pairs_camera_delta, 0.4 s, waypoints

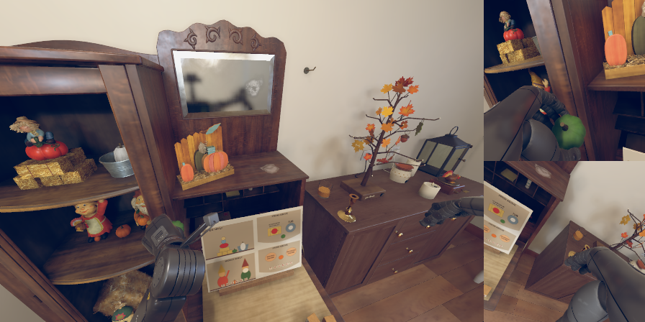R 418 160 306, 0 90 45, -7 -44 89, 96, tips 15 -12 123, 21 106 124, 4 106 125, -13 107 122, -28 104 102. L -202 207 485, -10 43 90, 78 59 -20, 43, tips 15 -17 124, 21 -75 126, 4 -74 125, -12 -68 122, -27 -70 109. Base. Camera 768, 0 -90 -45

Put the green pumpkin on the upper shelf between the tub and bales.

R: position x=+0 y=+0 z=+0 rotation rx=-0.1 ry=+0.0 rz=+0.0 | L: position x=-117 y=-90 z=-46 rotation rx=-0.5 ry=-11.2 rz=-15.6 grip=-15 thumb thumb_x=+1 thumb_y=-14 thumb_z=-2 index index_x=+0 index_y=+10 index_z=-2 middle middle_x=+0 middle_y=+4 middle_z=-1 ring ring_x=+0 ring_y=+0 ring_z=+0 little little_x=+0 little_y=+0 little_z=+0 | base forward=+0 left=+0 turn_left=+0.0
